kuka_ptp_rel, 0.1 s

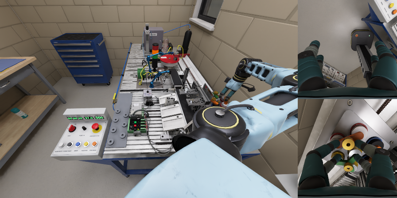R joints 73 124 -95 67 -73 76 38, 73 -750 109, 0 0 -100, 13 99 0, 30, tips 19 -23 131, 19 23 131, -19 23 131, -19 -22 131. L joints 115 72 -86 116 -70 111 -43, 379 300 305, 0 0 -100, 0 -100 0, 112, tips 19 66 131, 19 -66 131, -19 -66 131, -19 66 131. Torso joints 749. Base. Head -46 46. Camera 107 -59 571, 49 -50 -72, -72 -70 0

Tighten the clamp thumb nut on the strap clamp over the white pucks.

R: PTP_REL {A1 0.92, A2 0.91, A3 0.14, A4 1.28, A5 -1.04, A6 0.53, A7 -11.99}
R: GRIP(29.4)
L: PTP_REL {A1 0.09, A2 -0.07, A3 0.06, A4 -0.10, A5 0.09, A6 0.12, A7 0.01}
SET_torso({t1 -0.9})
